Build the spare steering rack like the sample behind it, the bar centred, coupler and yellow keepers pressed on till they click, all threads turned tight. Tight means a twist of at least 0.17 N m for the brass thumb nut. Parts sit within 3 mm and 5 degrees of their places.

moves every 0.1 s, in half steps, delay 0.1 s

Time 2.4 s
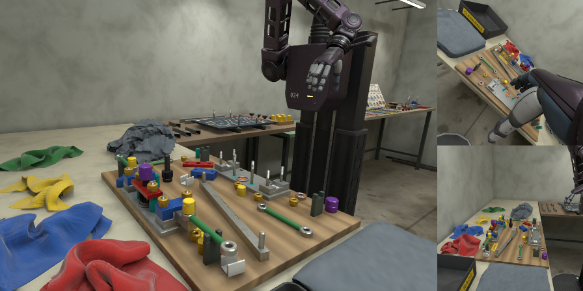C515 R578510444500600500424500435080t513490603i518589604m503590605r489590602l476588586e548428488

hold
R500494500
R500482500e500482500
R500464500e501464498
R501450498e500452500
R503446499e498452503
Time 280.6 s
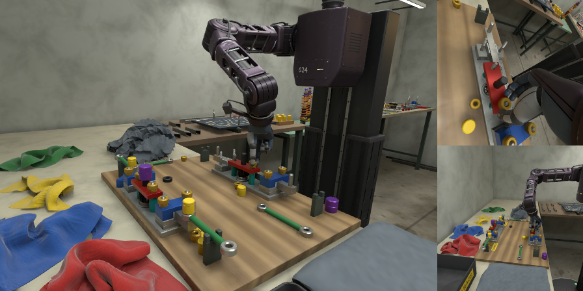C515 R526559422495598480524521595025t513521604i520558605m505558606r492534556l482533550e501477458

R502500501499502502500t500504500i500498501m500495500
R503500499499506502500t500505500i500497501m500494500e502492497
R502500501500512500500i500496500m500494499e501488498
R503498499500524500500t500499500i500494500m500494500
R504500500500558500500i500494500m500499500
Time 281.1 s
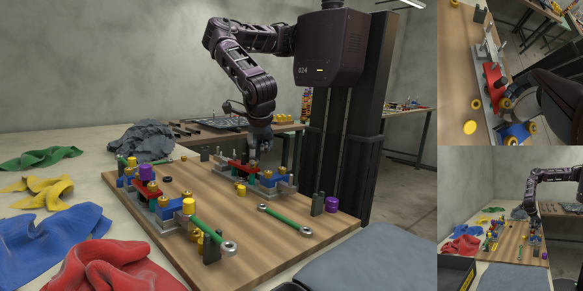C515 R526559422494598480527521594019t513523605i520556606m505553606r492534556l482533550e501476457

R506500499500596500500i500494500
R504500498498618499500t500506499i500498499m500497498
R503500495498624499500t501512497i499497498m500494497r500500498l500500499e462520559
R503500495498624499500t501516496i499495498m500492497l501500498
R503500495500624500500t501511497i499495498m500493497r500500497
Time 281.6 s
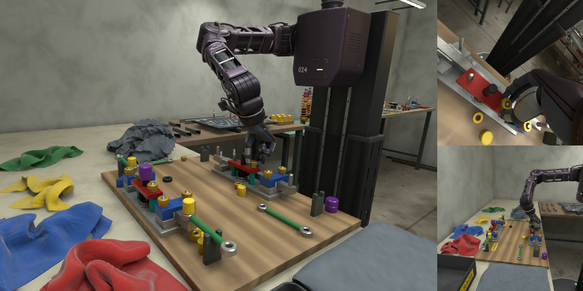C515 R526559422481598491589521540016t512523604i520552605m505552605r492534555l482533549e494480468

R501500494500622500500t501511497l501500498e475480541
R500498496500620500500t501512497i499494498m500492497r500500498l500500498
R500498496500606500500t502514496m500491497r500500498l500500498
R499498497498590499500t502515496i498493498r500500498l500500498e500446500
R499500497498580499500r500500498e506450490
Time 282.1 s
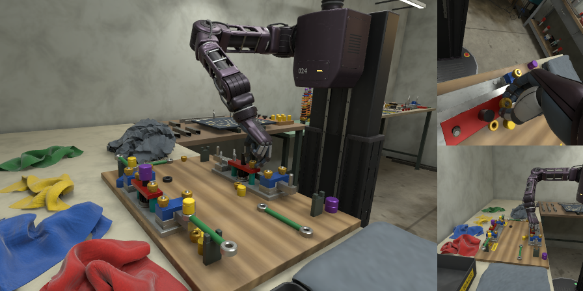C515 R526559421481598509586521455015t512524604i520551605m506552606r492533552l482533546e490474475

R500500500500578500500m499491496r500500498l500501498e496486510
R501500498501578498500t501512496r500500498e480542540
R498500499500582500500t501511497i499495498m499493497r500501498
R497498501500594500500t501513496i499495498m500492497l500501499e486576545
R497500501501610503500t501515496i499493498r500501499
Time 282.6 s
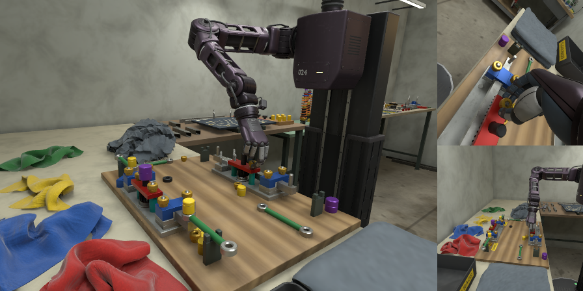C515 R526559421492598519540520411015t513524604i520552605m505551605r492534549l482534544e488475479

R497500501500622500500m500491496r500501499l500501499e505570515
R496500502499624502500t501514496e513552489
R498500503500624500500e519514458
R500500504502626501500r500501499e526474427
R500500504502624501500e537442405
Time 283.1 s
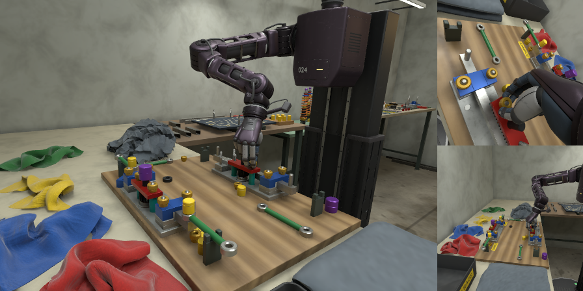C515 R525559421511598517447520417015t513524604i520552605m505552606r492535548l482535543e489488480

R501500506502626501500e546430402
R501500506502624501500e556424405
R503500507500624500500t501512497i499494498
R503500507499592502500e536470452
R502500504500546500500t501513496
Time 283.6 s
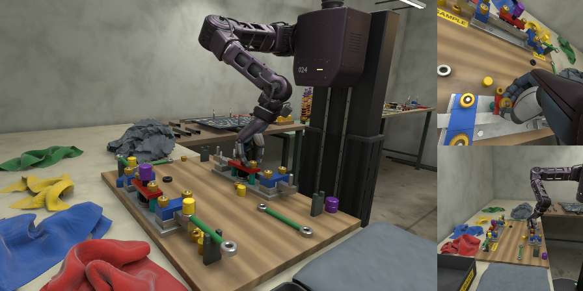C515 R525559421520598499402520505015t513524605i520552605m505551605r492536547l482535543e499474460

Rt500514496i499493498
Rt500512496i499495498m500493497
Rt500511497i499496499m500494498
R502498501500498500500t500507498i499497499m500496498
R503498499500494500500t500502500i500499500m500499500
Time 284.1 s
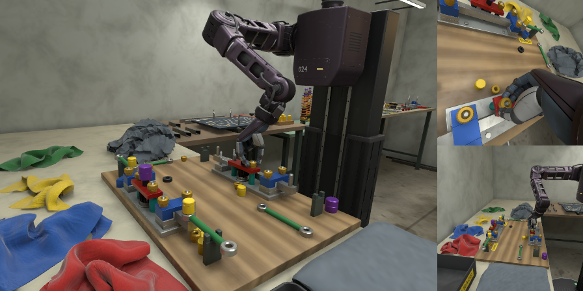C515 R525559422520598495405520524015t513523605i520551605m506551605r492536547l482535543e502472457

R503500499500478500500t500499500i500501500m500501500
R504500498500438500500t500497500i500504500m500503500
R503500495500400500500t500496500i500505500m500505500
R503500495500378500500e468498541
R505498496500376500500t500499500
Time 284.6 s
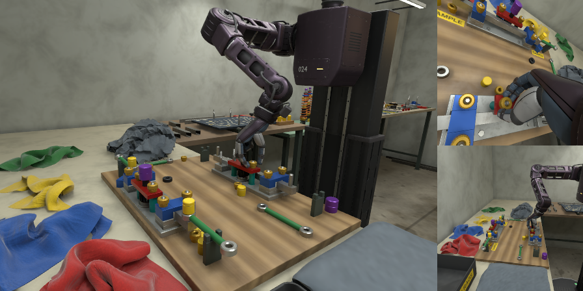C515 R525559422520598503403521488022t513521605i520555605m506555606r492536547l482535543e500470458

R504500498500376500500i500501500m500502500r500498502l500498502
R504498498500376500500t499501500r500498505l500498504e454524571
R506500499500376500500r500498505l501498505e454532575
R503500499500376500500i499501500l500500502e467524562
R504498500500376500500r500500502l500500501
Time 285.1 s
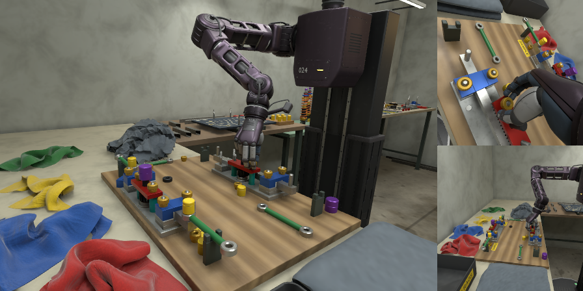C515 R526559421508598520464521409025t513520605i521558605m506558606r492533551l482533546e491472473

R507500500500384500500r500500502l500500501e510446483
R507498497499416502500l501499502
R505498496500444500500r500500502l501500503
R504500500500460500500l500500501
R502498501500464500500l500501501e539454456
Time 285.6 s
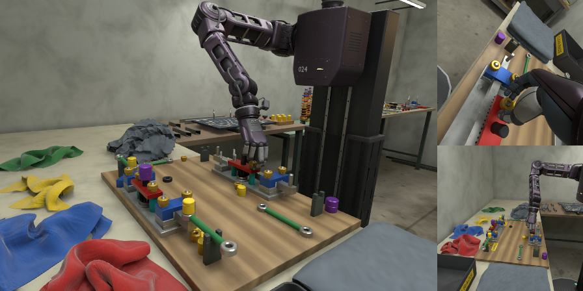C515 R526559421491598519542521412026t512520605i520558605m506558606r492533554l482532549e493462469

R502500501500466500500e523478474
R501498498499466502500
R504500500500454500500
R505500503500430500500e447606568
R503500507501410498500
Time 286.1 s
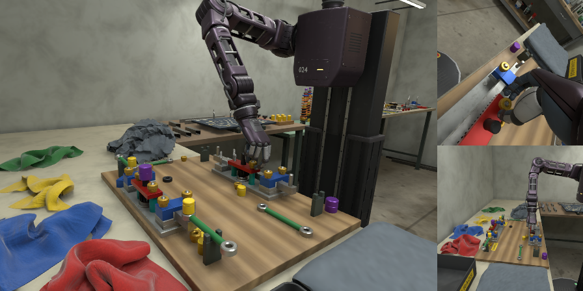C515 R526559421484598514571521433026t512520605i520558605m506558606r492533555l482533550e492467471

R501498506500394500500
R505498503500384500500
R505500503501376503500e522532464
R502500504501374503500
R500500504500374500500e531502449
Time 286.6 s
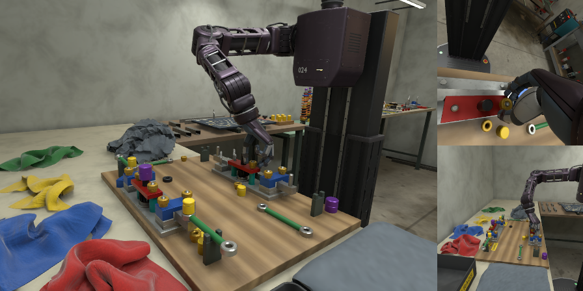C515 R526559422479598496596522519026t512520605i520558605m506558606r492533555l482533550e494480469

R500500504500376500500e534490448
R498498503502374501500
R499498502501378503500e536472449
R500502500502414501500
R500498500500458500500
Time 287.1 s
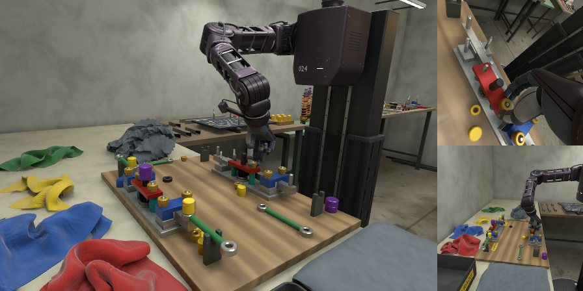C515 R526559422491598481540521589026t512520605i520558605m506558606r492533555l482533550e500478459

R500498500500490500500e506492494
hold
hold
hold
R502498501500502500500t500506500i500495500m500494500
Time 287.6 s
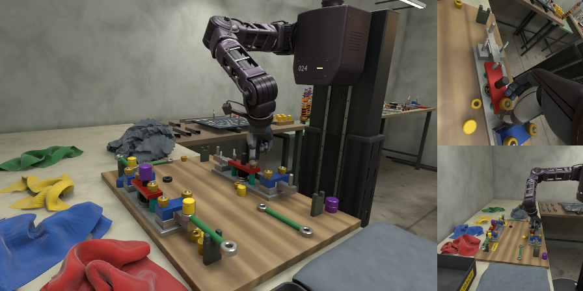C515 R526559422495598480523521595026t512520605i520558605m506558606r492533555l482533550e502476457

R502498501500506500500
R502498501500512500500t500506500i500494500m500494500
R504500500500524500500t500500499i500494500m500494500
R504500500500558500500i500494500m500499499
R506500499499596502500t501507498i500498499m499497498e477502530
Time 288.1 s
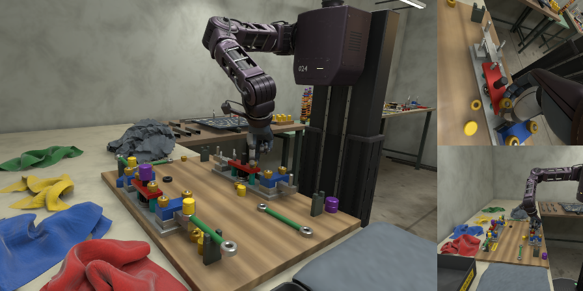C515 R526559422493598480531521593018t512522605i520553606m506553606r492533555l482533550e501476457

R505500496499618502500t502515497i499497498m499496497r500501499l500500499
R505500496500622500500t503517497i499497498m499494498r500500497l500500498e462522554
R505498496498622499500t503516496i499495498m500493497e458532568
R504498498498624499500i499494498l501500498
R504498498500624500500t502516495i499493498m500493497r500500498l501500498e472484549
